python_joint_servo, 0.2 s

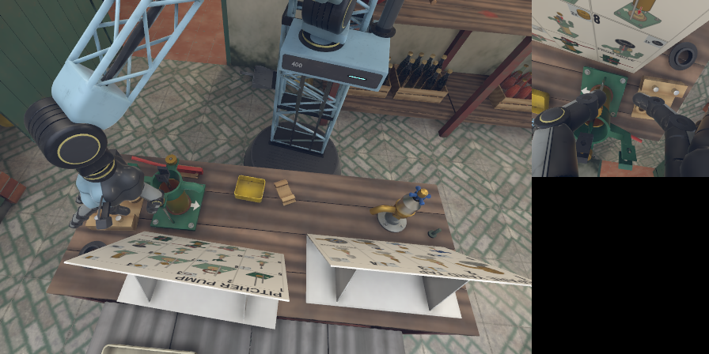R joints 15 46 -13 78 11 57 37, 792 -317 185, 0 -1 -100, 38 -92 1, 39, tips 0 -33 177, 30 125 157, 0 29 178, -30 125 157. Torso joints 530. Base. Camera 964 27 780, -50 -10 -86, -27 96 5
arm.servo_j([0.267, 0.807, -0.230, 1.356, 0.192, 0.996, 0.645])
arm.gripper.move(0.039)
arm.move_thumb(0.000, -0.033, 0.177)
arm.move_index(0.030, 0.125, 0.157)
arm.move_middle(0.000, 0.029, 0.178)
arm.move_ring(-0.030, 0.125, 0.157)
torso.move(0.530)
base.move(0.000, 0.000, 0.000)

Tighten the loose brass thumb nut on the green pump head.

arm.servo_j([0.271, 0.798, -0.231, 1.347, 0.190, 1.010, 0.641])
arm.gripper.move(0.036)
arm.move_thumb(0.000, -0.031, 0.176)
arm.move_index(0.030, 0.124, 0.156)
arm.move_middle(0.000, 0.028, 0.178)
arm.move_ring(-0.030, 0.124, 0.156)
